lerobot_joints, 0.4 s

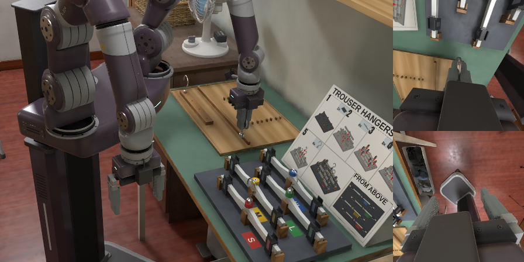R joints 20 6 23 127 0 24 12, 311 -278 211, 0 0 -100, -52 -85 0, 94. L joints 10 16 30 115 -2 19 -47, 357 244 157, -1 1 -100, -63 -78 0, 7. Torso joints 767. Base. Camera 780 -980 931, -36 76 -53, 89 46 6
{"right_j1.pos": 19.7, "right_j2.pos": 6.2, "right_j3.pos": 23.2, "right_j4.pos": 126.9, "right_j5.pos": 0.0, "right_j6.pos": 23.8, "right_j7.pos": 11.7, "right_grip.pos": 100, "left_j1.pos": 10.1, "left_j2.pos": 16.2, "left_j3.pos": 30.3, "left_j4.pos": 115.0, "left_j5.pos": -2.1, "left_j6.pos": 18.7, "left_j7.pos": -47.2, "left_grip.pos": 8, "t1.pos": 766.8, "forward.pos": 0.0, "left.pos": 0.0, "turn_left.pos": 0.0}

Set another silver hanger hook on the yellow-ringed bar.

{"right_j1.pos": 19.8, "right_j2.pos": 6.2, "right_j3.pos": 23.2, "right_j4.pos": 126.9, "right_j5.pos": 0.2, "right_j6.pos": 23.9, "right_j7.pos": 11.5, "right_grip.pos": 100, "left_j1.pos": -4.7, "left_j2.pos": 22.9, "left_j3.pos": 25.4, "left_j4.pos": 104.2, "left_j5.pos": 0.1, "left_j6.pos": 27.5, "left_j7.pos": -34.6, "left_grip.pos": 0, "t1.pos": 766.8, "forward.pos": -0.2, "left.pos": 0.1, "turn_left.pos": 0.0}
